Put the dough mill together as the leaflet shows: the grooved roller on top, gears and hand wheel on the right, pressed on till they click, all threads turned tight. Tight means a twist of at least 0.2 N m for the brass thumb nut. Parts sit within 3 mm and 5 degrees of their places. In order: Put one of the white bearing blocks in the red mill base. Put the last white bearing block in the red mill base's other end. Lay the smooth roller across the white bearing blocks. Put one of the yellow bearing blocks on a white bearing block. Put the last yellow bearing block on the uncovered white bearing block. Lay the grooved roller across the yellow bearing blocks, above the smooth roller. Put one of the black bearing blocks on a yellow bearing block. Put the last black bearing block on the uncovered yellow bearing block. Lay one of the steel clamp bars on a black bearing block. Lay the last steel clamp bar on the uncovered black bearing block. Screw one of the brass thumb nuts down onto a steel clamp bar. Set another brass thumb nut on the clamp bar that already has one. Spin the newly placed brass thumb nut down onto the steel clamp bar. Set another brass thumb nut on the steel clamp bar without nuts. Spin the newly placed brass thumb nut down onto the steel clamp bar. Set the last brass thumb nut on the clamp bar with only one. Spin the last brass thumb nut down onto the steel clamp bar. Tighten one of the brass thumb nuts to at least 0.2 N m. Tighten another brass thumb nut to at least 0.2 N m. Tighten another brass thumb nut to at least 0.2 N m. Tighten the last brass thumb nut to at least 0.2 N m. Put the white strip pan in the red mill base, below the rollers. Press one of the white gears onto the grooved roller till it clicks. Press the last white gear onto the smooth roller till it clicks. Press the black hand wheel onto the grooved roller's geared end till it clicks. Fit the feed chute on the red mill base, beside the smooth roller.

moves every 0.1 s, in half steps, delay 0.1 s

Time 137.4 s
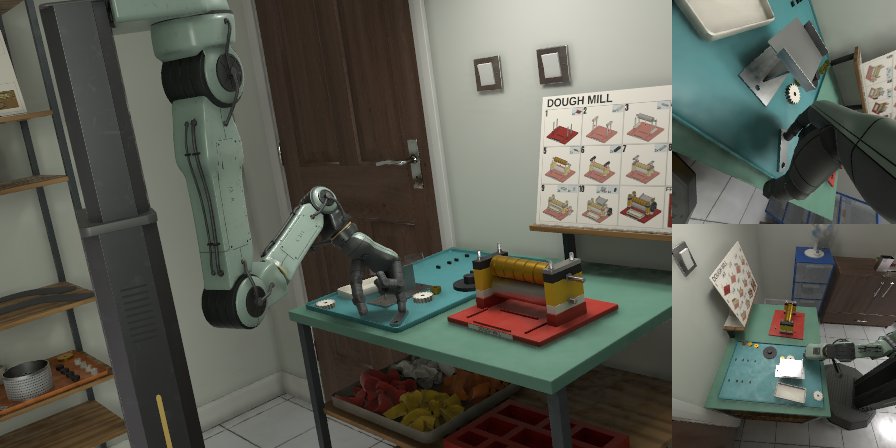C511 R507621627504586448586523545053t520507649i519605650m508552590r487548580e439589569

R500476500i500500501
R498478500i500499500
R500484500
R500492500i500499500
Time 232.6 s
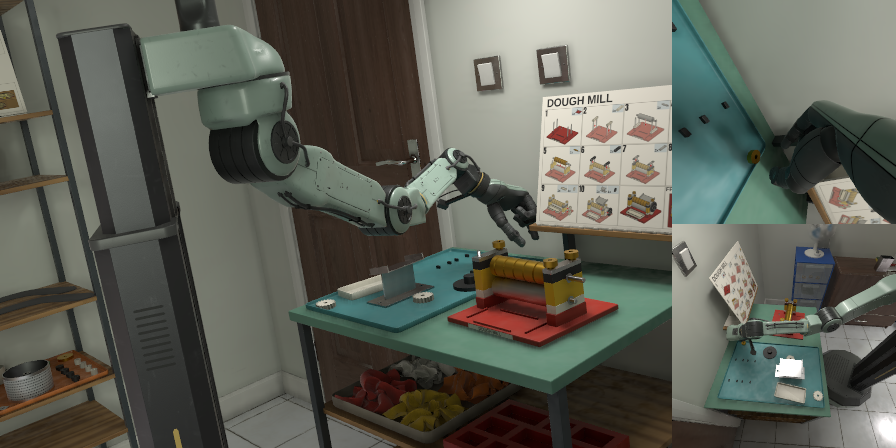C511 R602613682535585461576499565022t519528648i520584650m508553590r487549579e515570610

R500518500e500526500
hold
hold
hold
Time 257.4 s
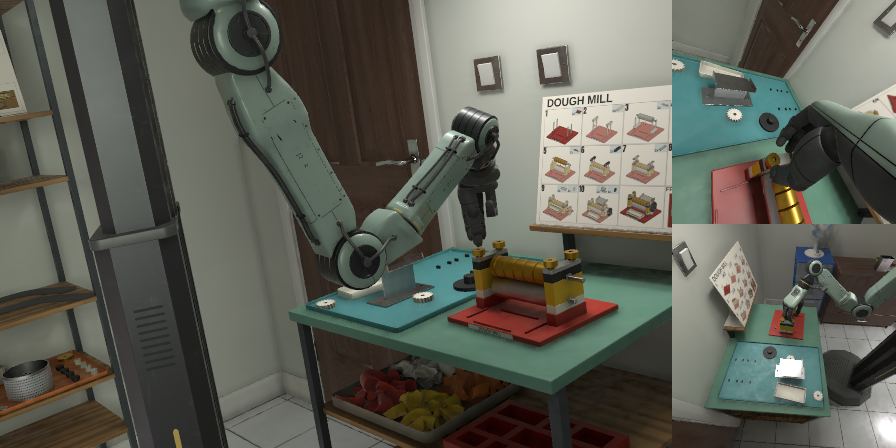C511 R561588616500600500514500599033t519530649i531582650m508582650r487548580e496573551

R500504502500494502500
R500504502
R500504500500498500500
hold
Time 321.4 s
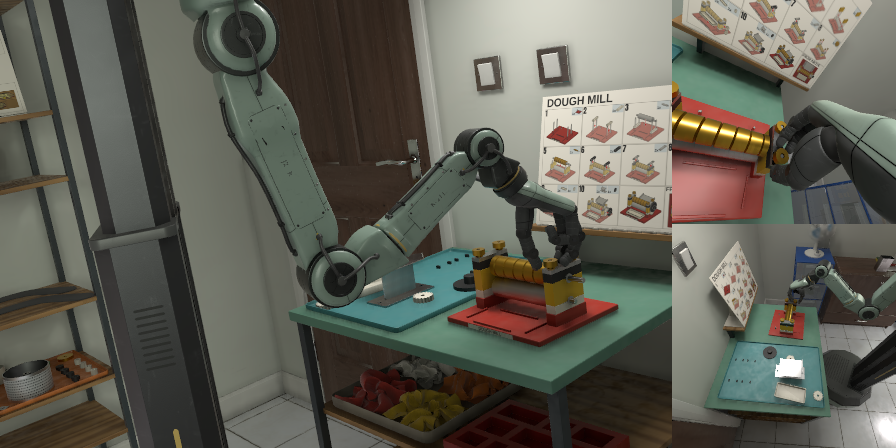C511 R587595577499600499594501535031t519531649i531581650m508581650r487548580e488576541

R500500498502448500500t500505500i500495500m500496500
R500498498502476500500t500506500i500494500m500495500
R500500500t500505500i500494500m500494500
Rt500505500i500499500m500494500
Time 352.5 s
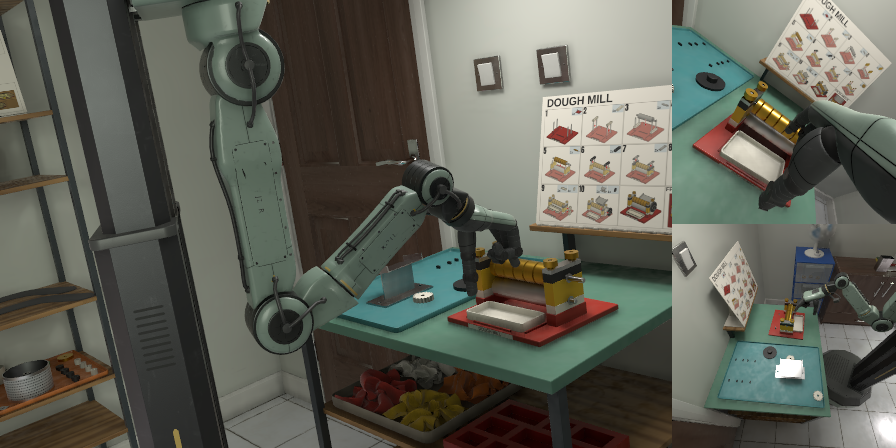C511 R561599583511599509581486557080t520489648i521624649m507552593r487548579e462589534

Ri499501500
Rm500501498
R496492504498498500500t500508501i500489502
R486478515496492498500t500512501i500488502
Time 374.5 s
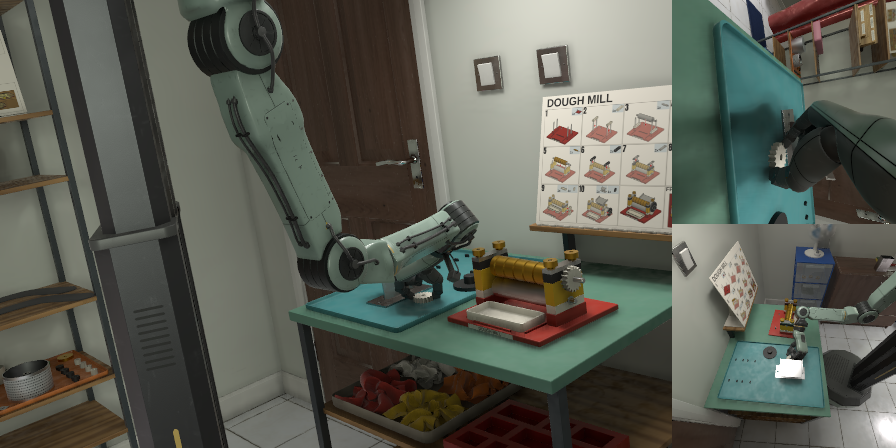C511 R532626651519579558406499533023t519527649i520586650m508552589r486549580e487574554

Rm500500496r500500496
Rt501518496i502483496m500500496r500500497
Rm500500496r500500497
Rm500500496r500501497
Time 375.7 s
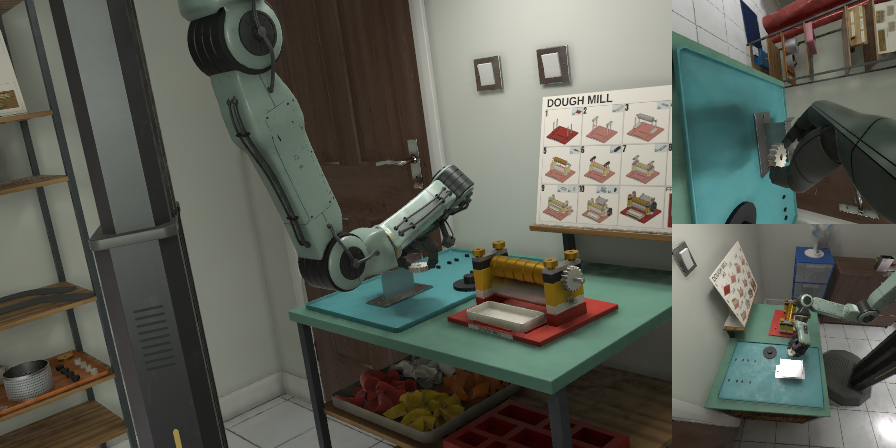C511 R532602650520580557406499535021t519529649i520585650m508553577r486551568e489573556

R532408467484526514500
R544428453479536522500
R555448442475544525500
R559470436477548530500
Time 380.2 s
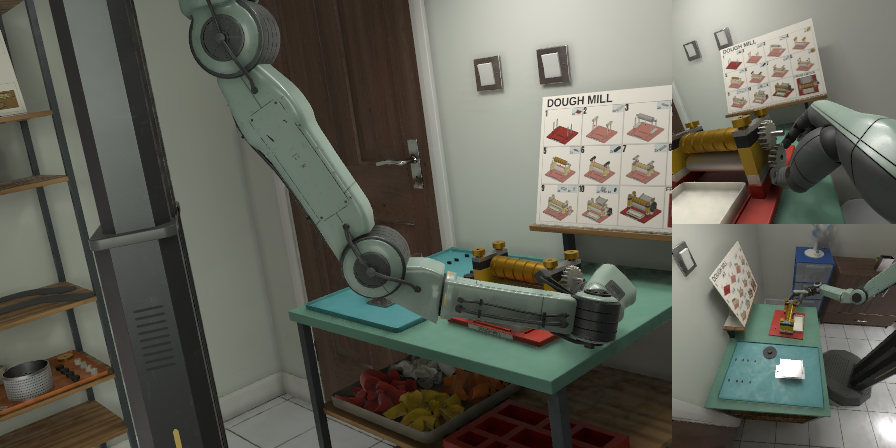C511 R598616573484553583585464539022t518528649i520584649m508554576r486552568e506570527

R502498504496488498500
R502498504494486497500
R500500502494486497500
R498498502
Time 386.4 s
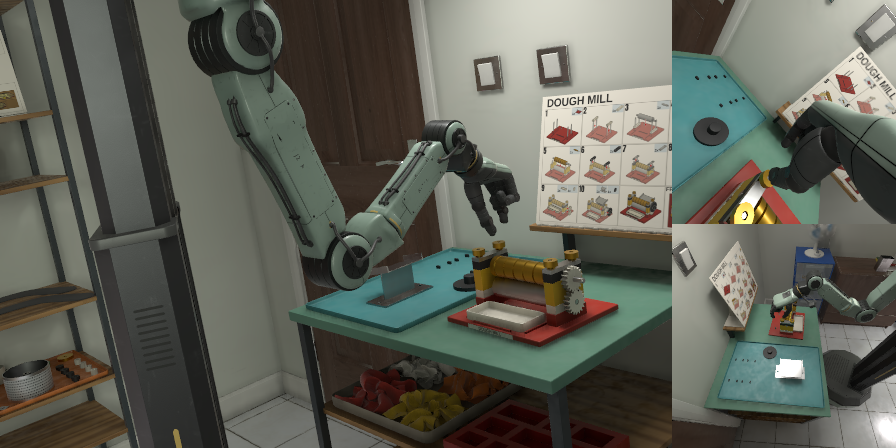C511 R573586635524597499561486578024t520526649i520586650m508552590r486548580e489573559

R459506596467498474500
R457516600467498472500
R458536592469498474500
R463562578474498477500
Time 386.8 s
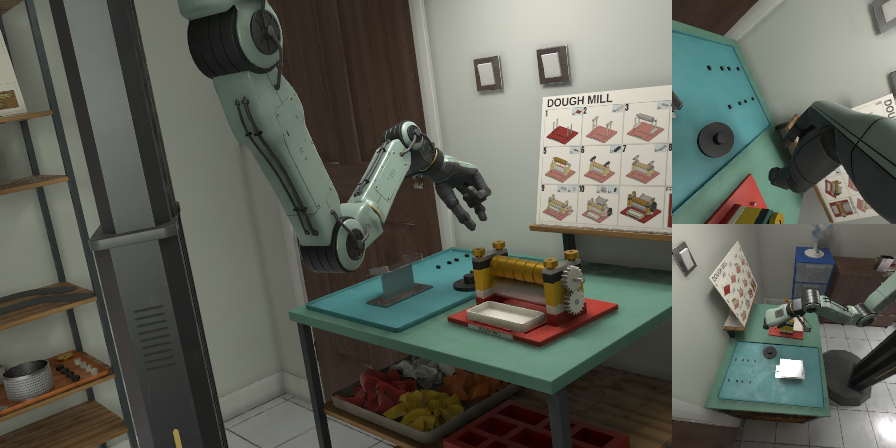C511 R565588656542587476558495581024t520526649i520586650m508552590r486548580e487568575

R476584556484498484500
R487596529491498491500
R497588508
R500570498
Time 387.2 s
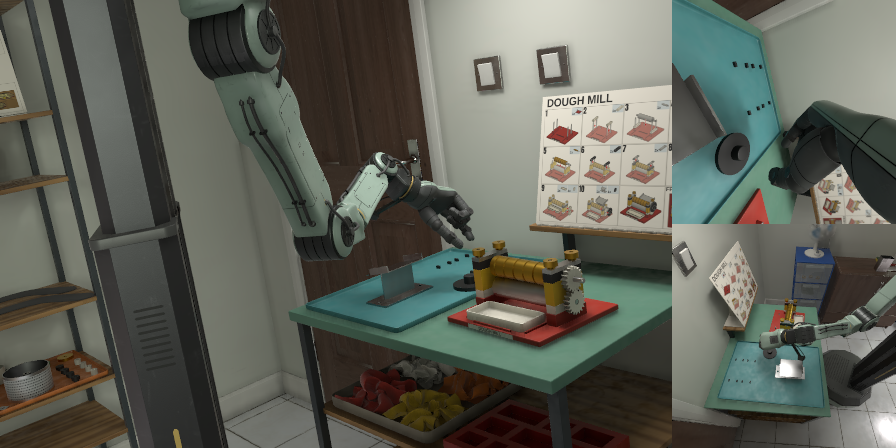C511 R560606666551578465557499582024t520526649i520586650m508552590r486548580e484566579

R502542496
R502518498
hold
R500500498
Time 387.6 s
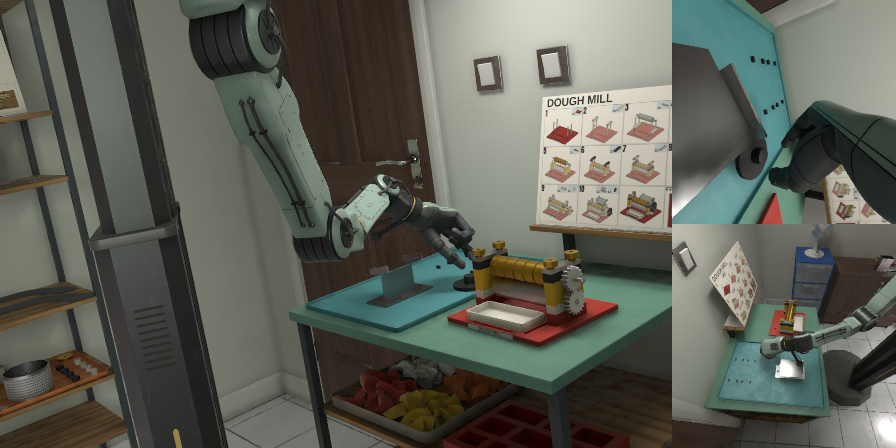C511 R561613666551579466557498582024t520526649i520586650m508552590r486548580e484567579

hold
R500500498
hold
hold
R502522500
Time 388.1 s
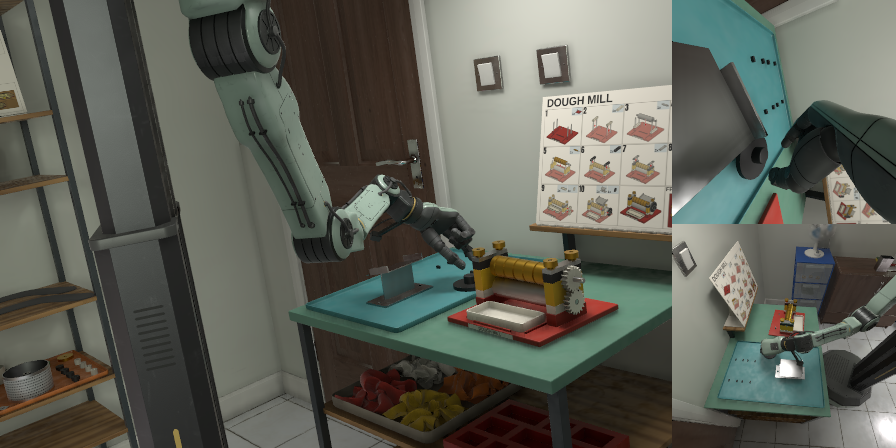C511 R561613666551579466557498582024t520526649i520586650m508552590r486548580e484567578

R504542500
R504548498
R502542500
R500526500500500500500
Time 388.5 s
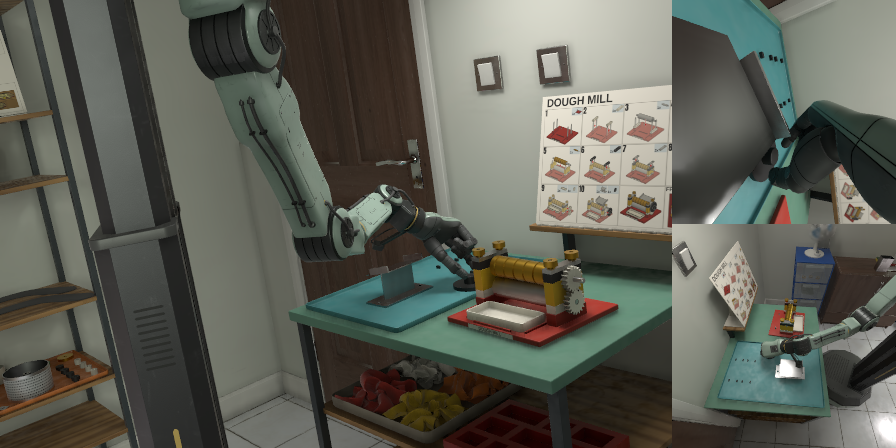C511 R561622665551579466557499582024t520526649i520586650m508552590r486548580e484566579

hold
hold
Rt500503500i500499500
Rt500506500i500495500
Rt500509500i500492500
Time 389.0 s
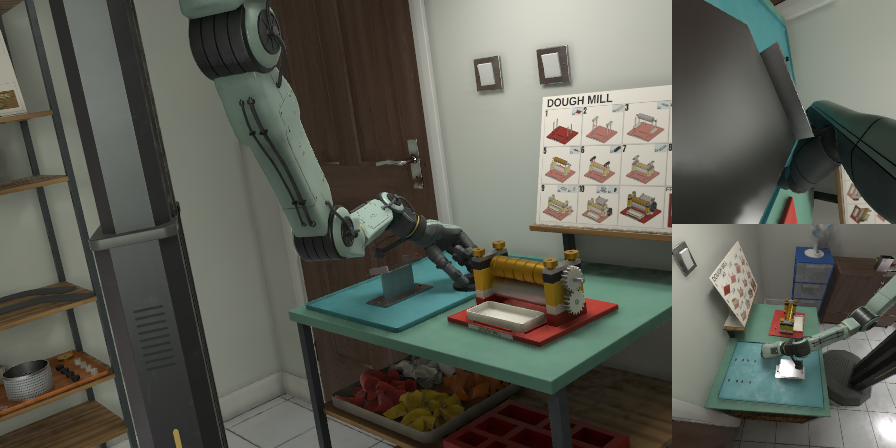C511 R561624666551579466557499582023t519527649i520586650m508552590r486548580e484566579

Rt500505500i501490500
Rt500505500i500495500
Rt500501500i500499500
Rt501512497i501490497m500500498r500500498
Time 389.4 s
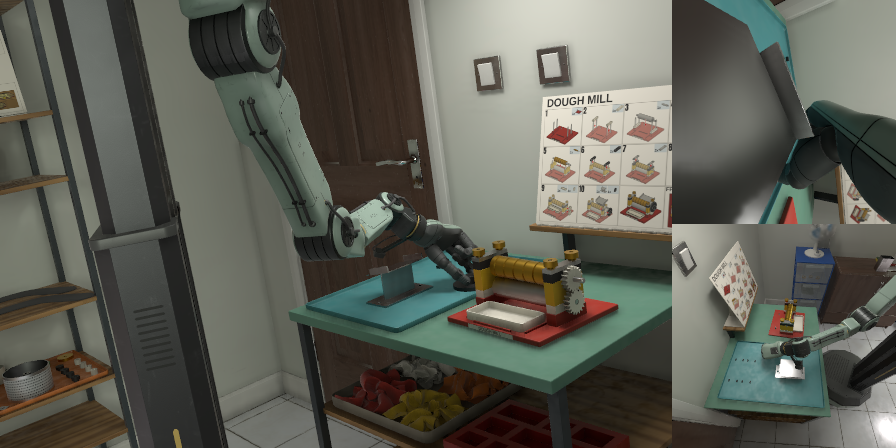C511 R561623666551579466557499582014t519533649i520579650m508552590r486548580e484566579

Rt502523493i503479493m500499496r500500496
Rt503530489i505471489
Rm500500496r500500496
Rt503529489i505471489m500500496r500500497
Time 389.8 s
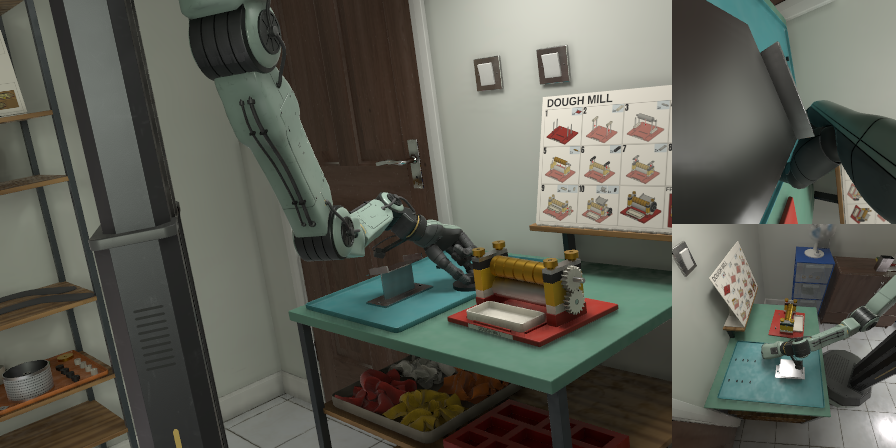C511 R561624666551579466557499582010t519536648i521577650m508552586r487548576e484566579

Rm500500496r500500497
Rm500500496r500501497
R500496500
R500478500t504528490m500500496r500501497
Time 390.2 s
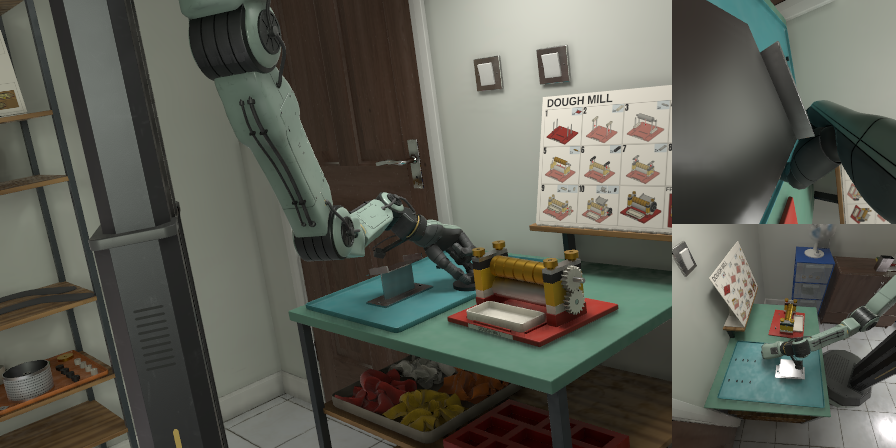C511 R561624666551579466557499582010t519536648i521577650m508552582r486549572e484566579

R500454500
R500428500m500501497r500501497
R500410498
R503400494502502500500
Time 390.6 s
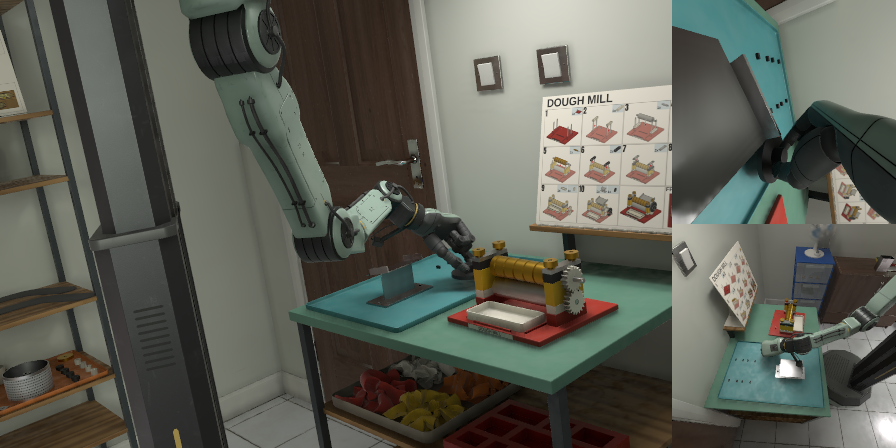C511 R561612666551579466557498582010t519536648i521577650m508553577r486550569e484567579

R508398487504502502500m500501499r500501499
R513402471509500507500
R519408454515500512500
R527422435520502516500
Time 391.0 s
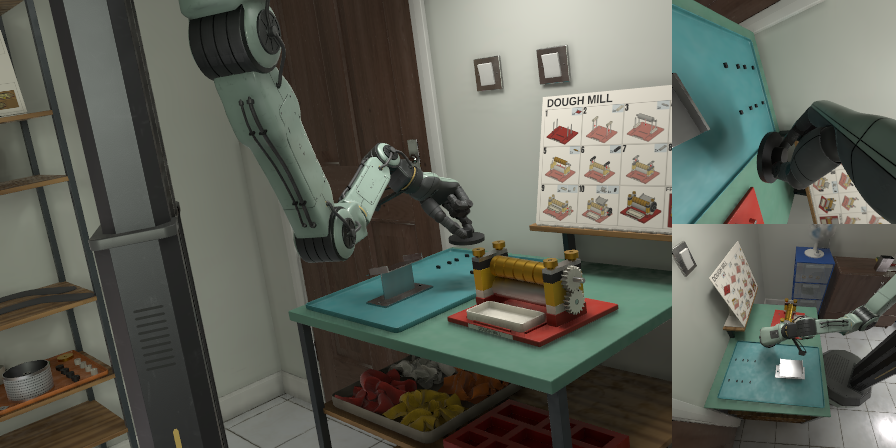C511 R563590661549583471557495582010t519536648i521577650m508554576r486551567e486568576

R535436419526502519500
R540456408532502522500
R543472402534502522500
R543484402534502522500
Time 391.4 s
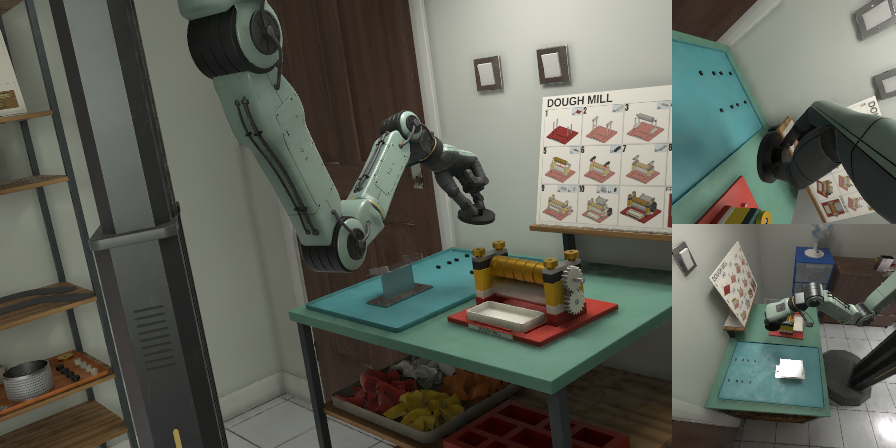C511 R570578644535593490559486580011t519536648i521577650m508554576r486551567e490571563

R540492408534504522500
R536496411532504520500
R536496413532502518500
R536498413532502516500
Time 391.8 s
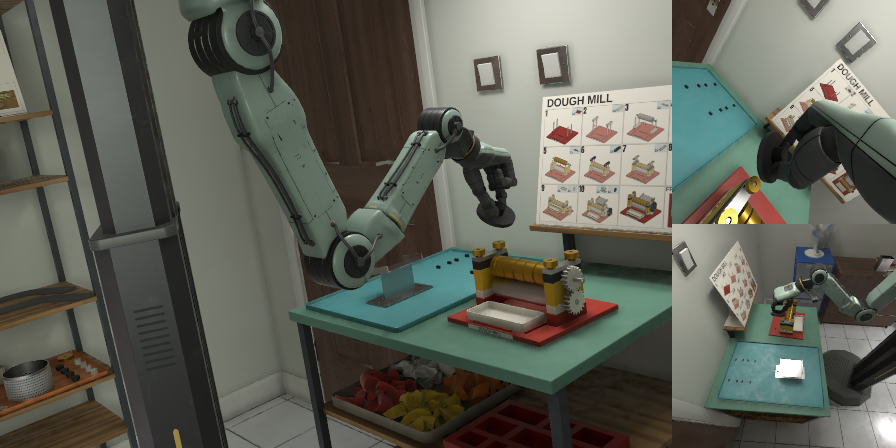C511 R578577625520597514563476574011t519536648i521577650m508554576r486551567e490574550

R536498411532502516500
R536500411532502518500
R538498410534502518500t505529490
R538500410534502516500
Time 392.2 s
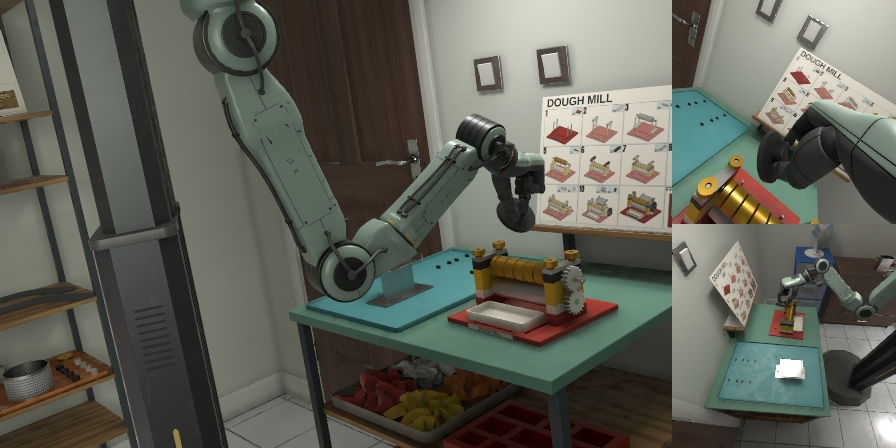C511 R585576609510593535566467567011t519536648i521577650m508554576r486551567e490575543

R541500406536502516500
R541500402538500516500
R541502400540500517500
R541508400540502517500
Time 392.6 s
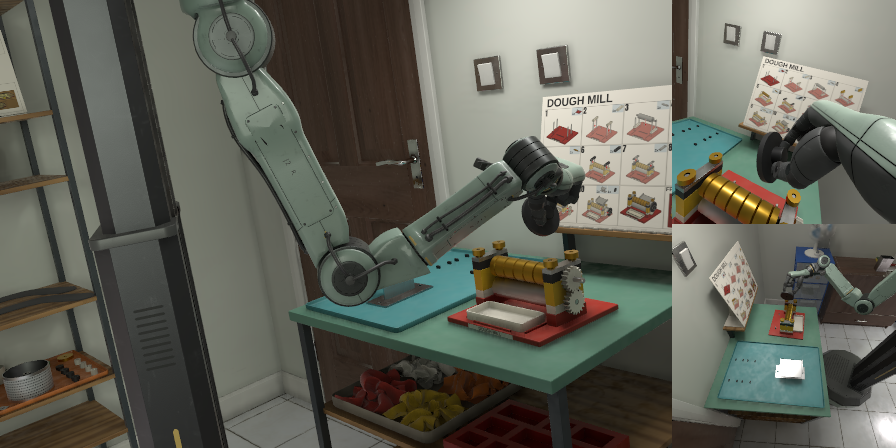C511 R593575589500580560571458556011t519536648i521577650m508554576r486551567e495574535

R538518408537502514500
R533532417533502512500
R525550434527502509500
R519566452519502506500
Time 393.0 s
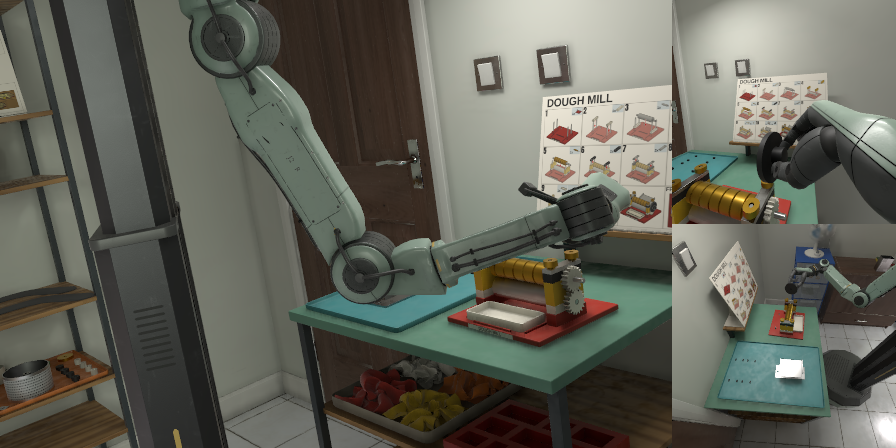C511 R602580568492556582577451541011t519536648i521577650m508554576r486551567e503571526

R514578465513502506500
R508584481508500503500
R503586492502500502500
R500572498
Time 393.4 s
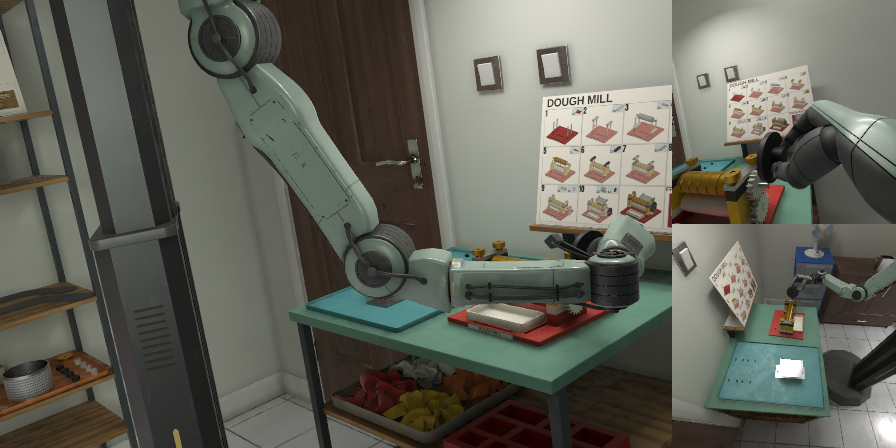C511 R605597562491547588579450535011t519536648i521577650m508554576r486551567e509568522

R500548500
R500524500
hold
hold
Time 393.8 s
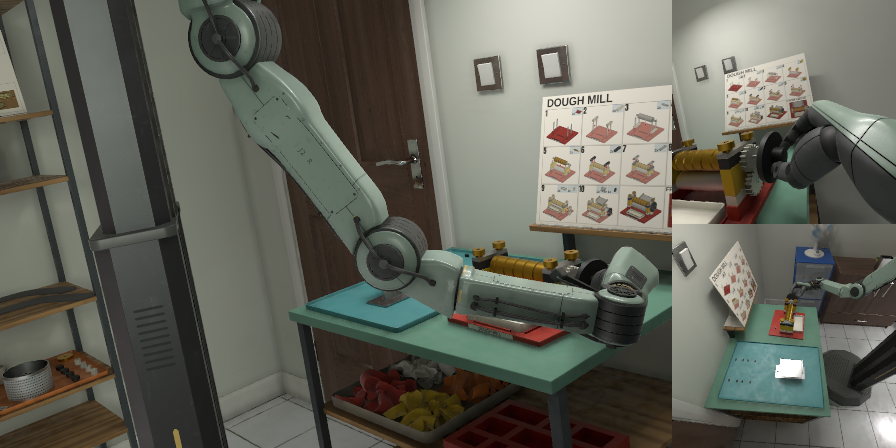C511 R605606561491548587579450535011t519536648i521577650m508554576r486551567e512566521

hold
hold
hold
hold
R491500513498502500500
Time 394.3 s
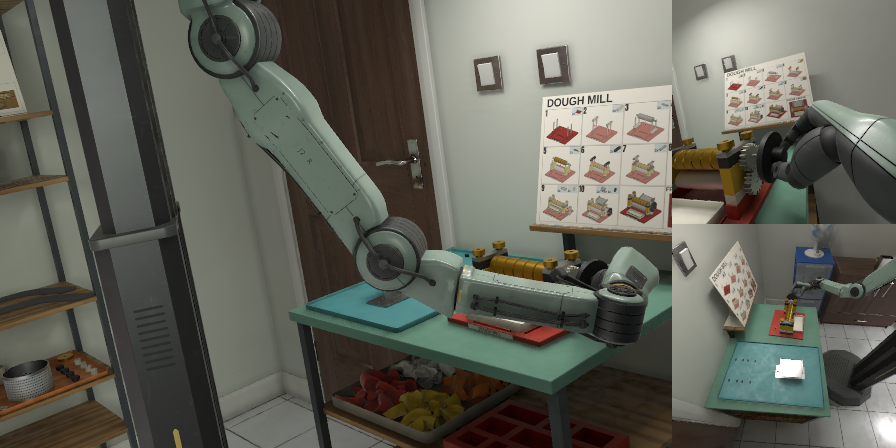C511 R605606561491548587579451536011t519536648i521577650m508554576r486551567e512566522

R483500524498502498500
R485500523
R493498511
R499500506
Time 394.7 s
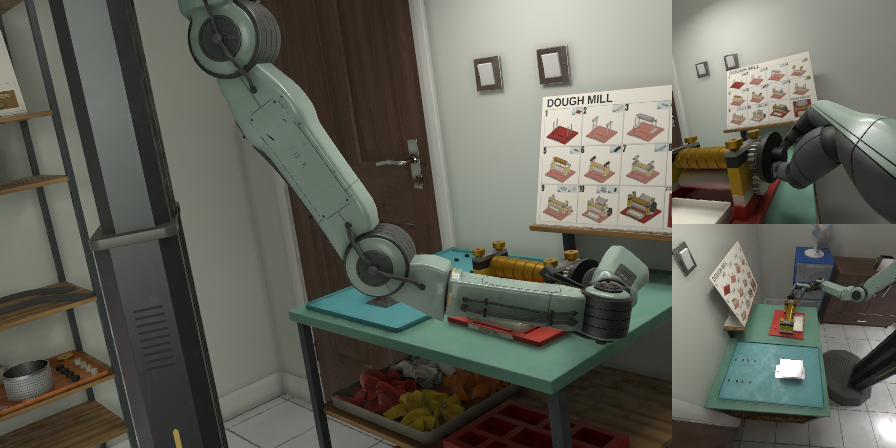C511 R602606566492549587579450535011t519536648i521577650m508554576r486551567e507569524

R504498504
R506494503
R506494505
R504496504496494498500
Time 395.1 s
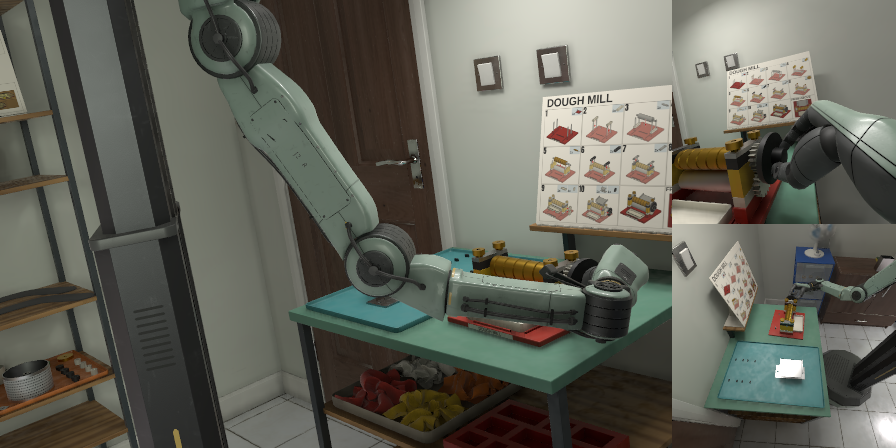C511 R603606566492549587579450536011t517534649i521575649m508554576r486551567e507569524

R502496502494488497500t508530489i504474490
R500498502494486495500
R498500502494488495500t508529490i505475491
R496498502496492498500
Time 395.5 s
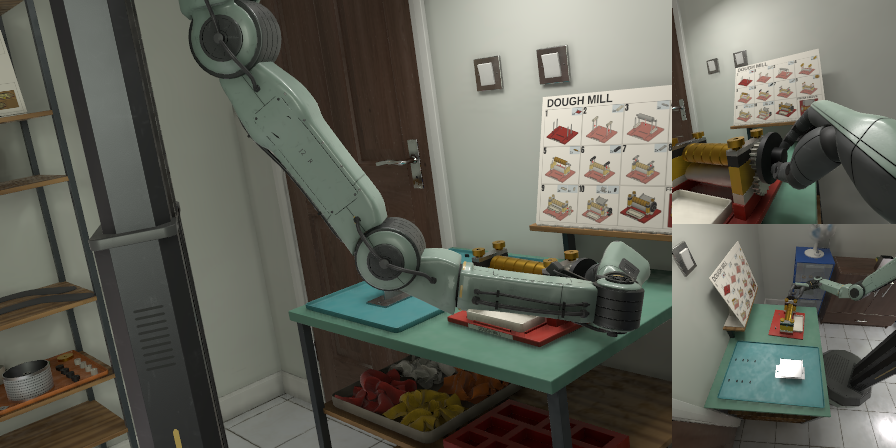C511 R602606567486553583574450545011t520535649i521576650m508554576r486551567e512566523

R498498500
hold
hold
R491498511
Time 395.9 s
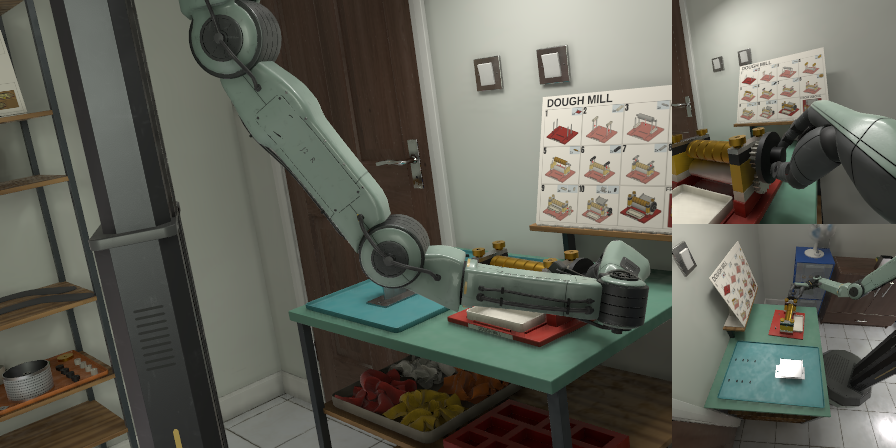C511 R602606567485554583573450546011t520535649i524576650m508554576r486551567e513566523

R486498521t505527490i501475490
R486498519
R491500513
R493500511t506529490i504474490
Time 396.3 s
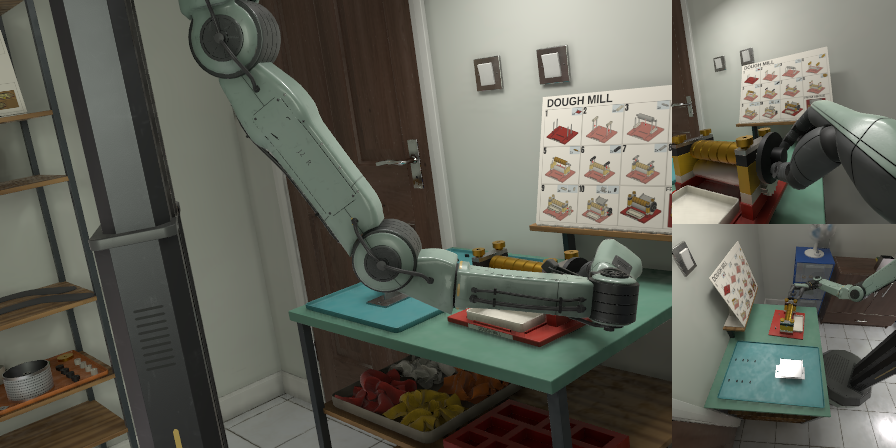C511 R600605570485554583573450546011t520535648i521576650m508554576r486551567e510568525

R493500511
R493500511
R493500509t507530490i505473490
R498500504
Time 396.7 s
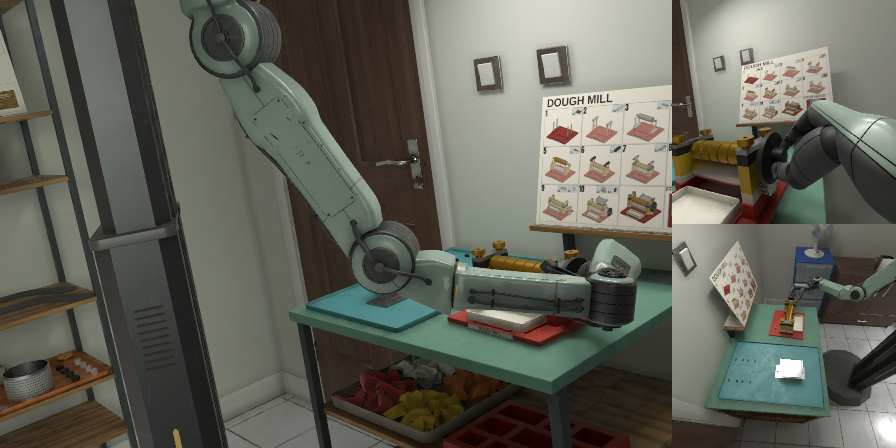C511 R600605570485554583573450546011t519535648i521576650m508554576r486551567e509568525

R502500498
R505500494
R505498489
hold
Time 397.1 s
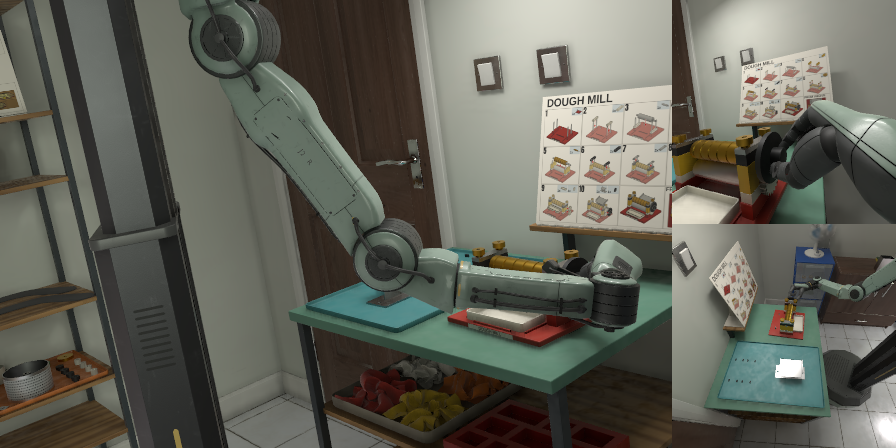C511 R601606569485554583573450546011t521535649i522576650m508554576r486551567e511567525

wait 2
R500498498t504528490i503474490
R498498502t503522493i502480493
R498498504t501507498i501493498
Rt501500500i501500500
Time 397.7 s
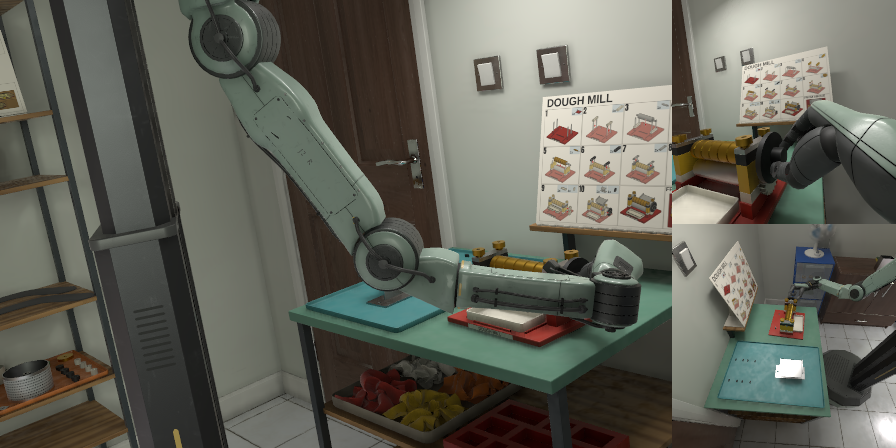C511 R600606570485554583573450546011t520535648i521576650m508554576r486551567e511567525

Rt501500500i501501500
R498500500t502500500
Rt501500500i500501500
Rt501498500i500503500
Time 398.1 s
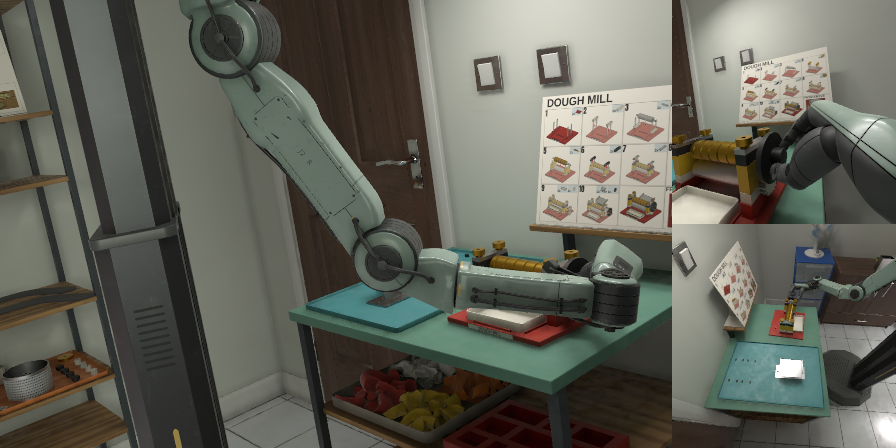C511 R600606569485554583573450546014t520533649i522578650m508554576r486551567e510567525

Rt501493500i499507500m500499504r500499503
Rt501492500i499508500m500500507r500497507
Rt500493500i498505500m500500507r500498509
Rt500495500i499500500m500500507
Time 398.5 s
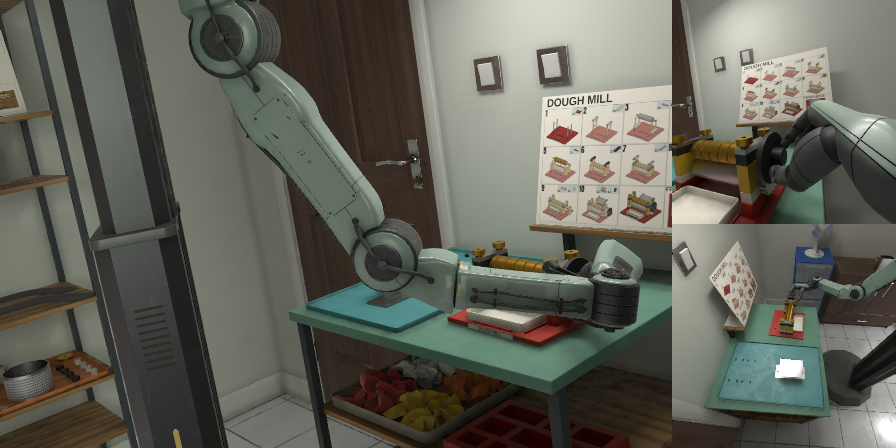C511 R600606569485554583573450546023t520527649i521586650m508553581r486549572e510567525

Rm500499506r500500505
hold
Rt500499500r500500502
Rt500501500m499500502r500500501
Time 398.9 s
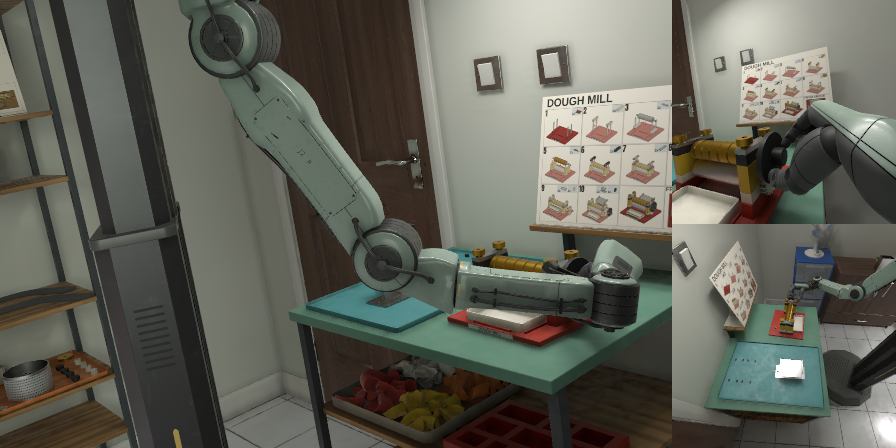C511 R600606570485554583573450546025t519524648i520585650m508552588r486549579e510567525

R502500498
R507494489m500500501
R514490479t500502500
R517488474
R515488475
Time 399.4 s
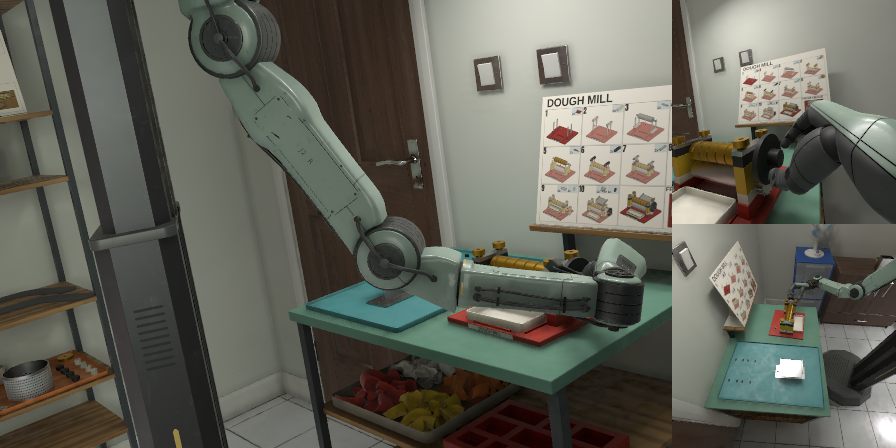C511 R602605567485554583573450546024t520526648i520585650m508552589r486549579e512566524

R508494487
hold
hold
hold
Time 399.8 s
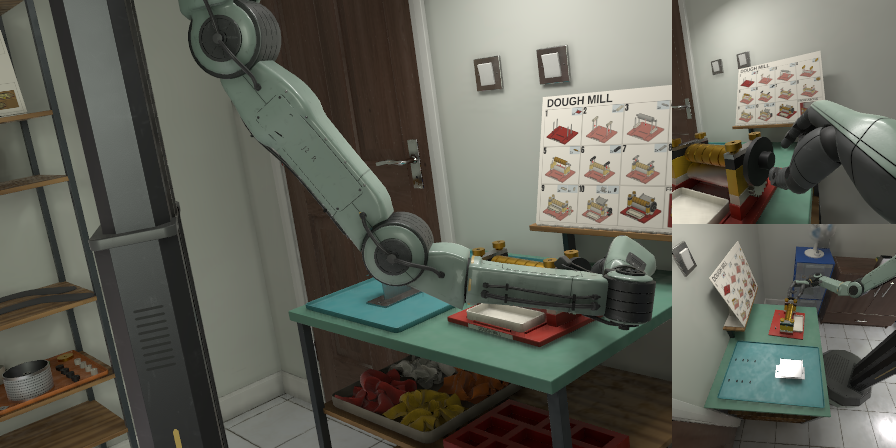C511 R604603564485554583573450546023t520527648i520585650m508552589r486549579e515565522

Rt500492502i499511500m499502506r500500502
Rt498469500i500531496m498515527r499501515
Rt499448491i500555484m496556545r497530547
Rt498444480i503554479m497586533r496582549
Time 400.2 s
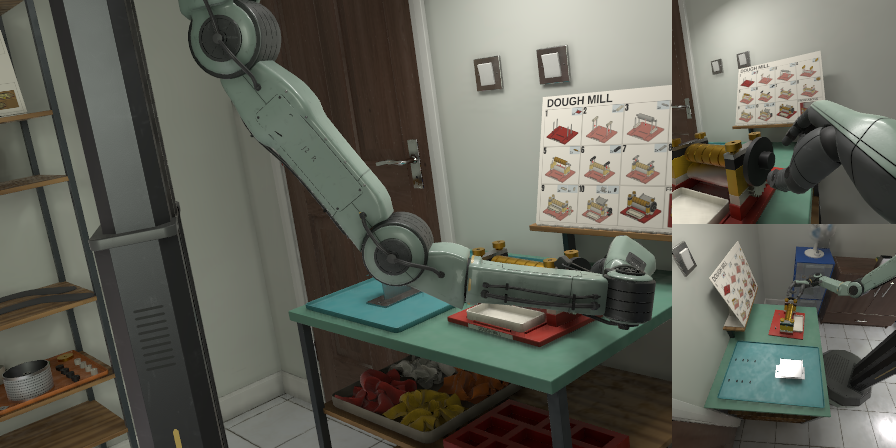C511 R604603564485554583573450546057t518507650i520607648m507560609r486548590e515565522

Rt500463481i506532484m499585507r498601523
Rt498481485i507517489r501568498
Rt502493493m501520492r502526491
Rt502496496r500512494
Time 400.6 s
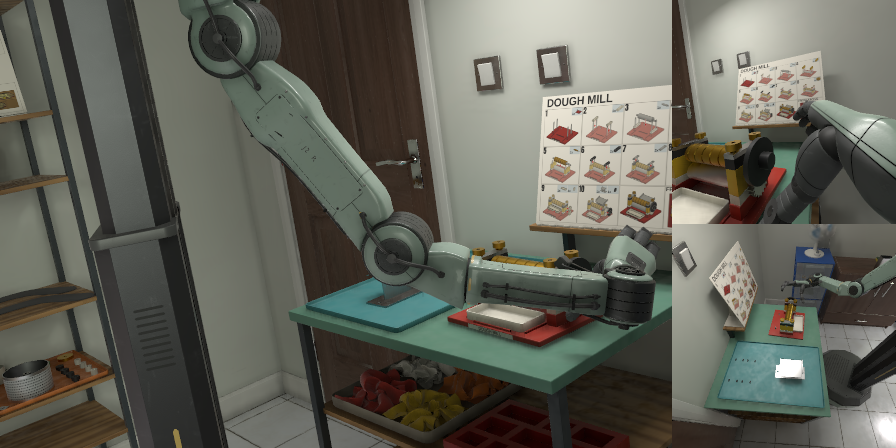C511 R604603564485554583573450546115t518460630i525651629m505650630r483645629e515565522

hold
hold
R500478502498500500500t500502501i500498502m500498502r500498502
R495456506t500506504i500494506m500495506r500493506
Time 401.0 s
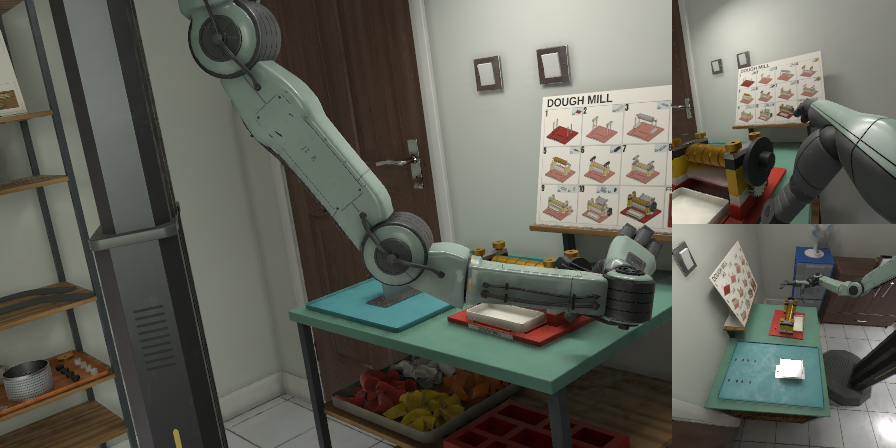C511 R604603564485554583573450546115t520456626i527655626m505655627r483656623e514565522

R484452520494502499500t500508508i500491508m500491508r500490509
R472456535490502497500t500511509i500489509m500490509r500489509
R465462544488502497500t500511508i500489509m500489509r500489509
R453476557485502494500t500511507i500489509m500489509r500489508
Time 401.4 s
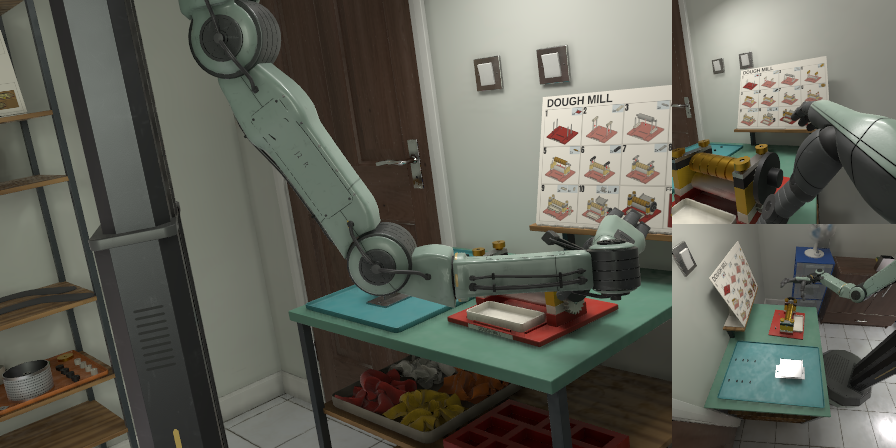C511 R601594568486558580573451548115t520464634i527646634m505647635r484646632e507569525

R444492570481504494500i500489508m500489508r500489508
R437498578479504494500t500504503i500489507m500489507r500490507
R435498581479504494500t500502501i500494503m500494503r500495503
R434498583477504493500t500503501i500495502m500495502r500496502
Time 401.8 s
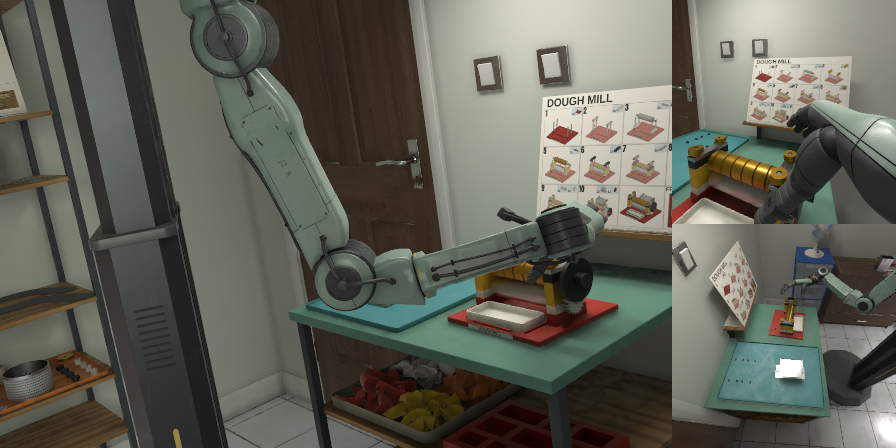C511 R588591584492572569572457554115t520476642i527631646m505631647r484631643e486576534

R434500583477504493500t500505502i500498501
R434500583477504493500t500506503i500500501m500501500
R434500583477504493500t500504501i500497501m500498501
R437498579479504494500t500499500i500499501m500500501
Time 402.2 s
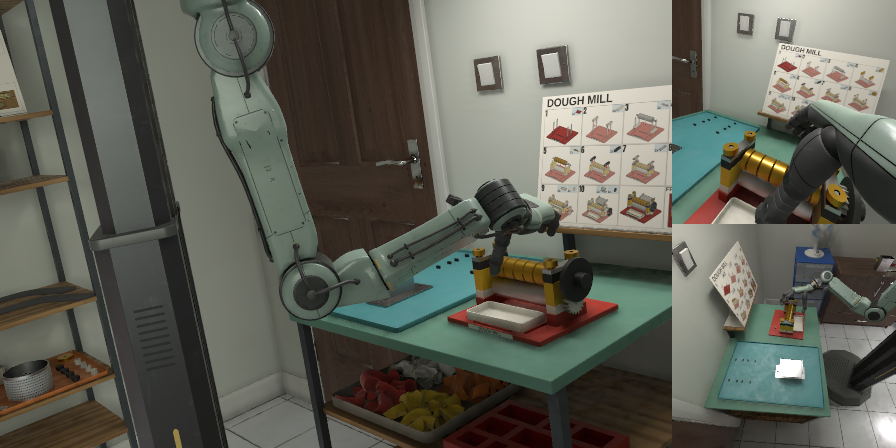C511 R575592600497583556573463558115t519481644i527629647m505629648r484629644e475578536

R439500574481504494500t500501501
R444500570480504496500t500505502i500497501m500498500
R446500570480502496500t500518505i500489503m500494501
R446500570480502496500t500501501i500501499m500500499
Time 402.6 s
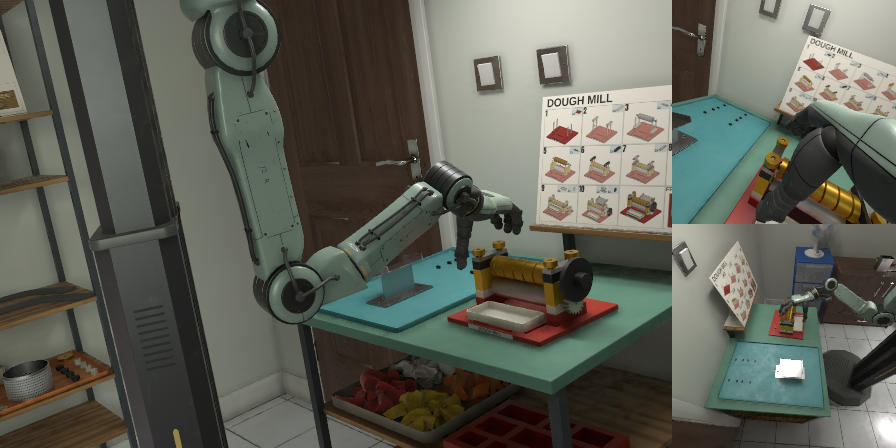C511 R560592618503592539574471561115t520486646i527625649m505627649r484628644e468578536

R446500568480502496500
R446500566480504496500t500492498m500503499
R446502568480504496500
R446502572480502496500
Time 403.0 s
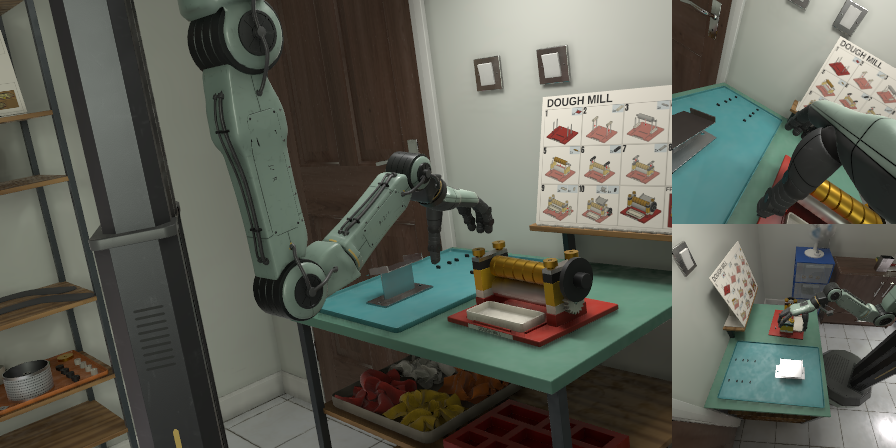C511 R548592632507597524575479563115t520485646i527628648m505628648r484628644e470578540

R443502574478502496500
R441500578476504495500
R439502582476504495500
R436502583476504497500
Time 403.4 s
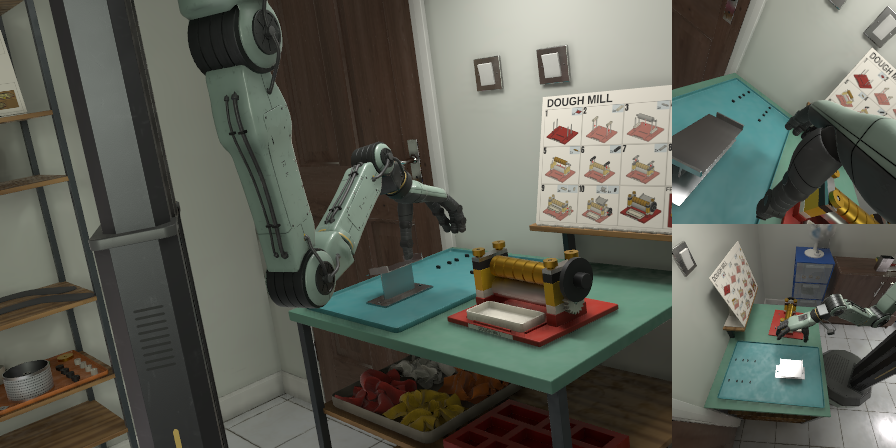C511 R536593648512599507576487564115t519485646i527628647m505628648r484628644e474576554

R436504583476502497500
R439506580476502497500
R446514566480502498500
R465524542488502499500
